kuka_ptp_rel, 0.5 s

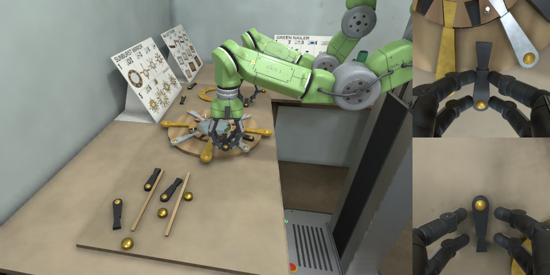R joints 15 -11 20 100 124 143 110, 403 -280 856, 0 1 -100, 100 0 0, 31, tips 18 -23 146, 18 23 146, -18 23 147, -18 -23 146. L joints -6 -22 60 66 48 -133 63, 454 163 887, 0 1 -100, -99 -15 0, 11, tips 18 14 145, 18 -13 145, -18 -17 146, -18 17 146. Torso joints 776. Base. Camera 398 822 1304, 15 -84 -52, -98 -17 0

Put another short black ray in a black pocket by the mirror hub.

R: PTP_REL {A1 0.32, A2 -0.20, A3 -0.03, A4 0.36, A5 0.40, A6 -0.27, A7 0.17}
R: GRIP(31.1)
L: PTP_REL {A1 -5.76, A2 3.48, A3 -2.68, A4 -3.73, A5 -3.27, A6 4.87, A7 13.74}
L: GRIP(0.0)
SET_torso({t1 -1.3})
